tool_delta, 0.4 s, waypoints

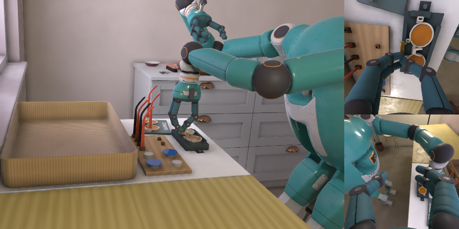R 150 99 1337, 43 44 -79, -89 5 -46, 59, tips 0 -39 145, 12 38 146, -12 38 146. L 58 375 1160, -6 100 -3, 95 7 32, 0, tips 0 4 144, 12 -5 145, -12 -5 145. Base. Camera 432, 2 28 96, 100 -7 0

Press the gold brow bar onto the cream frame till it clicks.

R500500500500500500501t500500500i500500500m500500500 L504505499498501501500t500494497i500504498m500504498 B500500500
